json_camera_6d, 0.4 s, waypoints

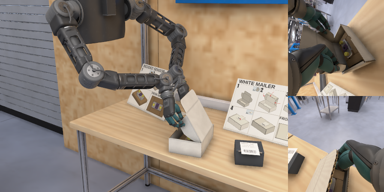R 180 129 1528, 60 76 24, -39 54 -74, 0, tips 15 38 124, 21 52 126, 4 53 125, -13 48 122. L 263 71 1713, 65 73 22, 16 -41 90, 0, tips 14 -39 125, 20 -53 125, 5 -54 125, -12 -53 121. Base. Camera 758, -2 -95 -31
{"right": {"position": [0.180, 0.129, 1.528], "rotation": [0.698, -0.352, -0.623, -0.391, 0.541, -0.744], "gripper": 0.000, "thumb": [0.015, 0.038, 0.124], "index": [0.021, 0.052, 0.126], "middle": [0.004, 0.053, 0.125], "ring": [-0.013, 0.048, 0.122]}, "left": {"position": [0.263, 0.071, 1.713], "rotation": [-0.745, 0.545, 0.385, 0.160, -0.413, 0.896], "gripper": 0.000, "thumb": [0.014, -0.039, 0.125], "index": [0.020, -0.053, 0.125], "middle": [0.005, -0.054, 0.125], "ring": [-0.012, -0.053, 0.121]}, "base": [0.000, 0.000, 0.000]}

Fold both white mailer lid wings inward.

{"right": {"position": [0.171, 0.141, 1.534], "rotation": [0.670, -0.478, -0.568, -0.321, 0.504, -0.802], "gripper": 0.000, "thumb": [0.017, 0.052, 0.120], "index": [0.021, 0.045, 0.123], "middle": [0.004, 0.049, 0.123], "ring": [-0.013, 0.046, 0.121]}, "left": {"position": [0.256, 0.083, 1.725], "rotation": [-0.641, 0.625, 0.445, 0.204, -0.420, 0.884], "gripper": 0.000, "thumb": [0.017, -0.056, 0.119], "index": [0.020, -0.045, 0.123], "middle": [0.004, -0.052, 0.124], "ring": [-0.012, -0.053, 0.121]}, "base": [0.000, 0.000, 0.000]}
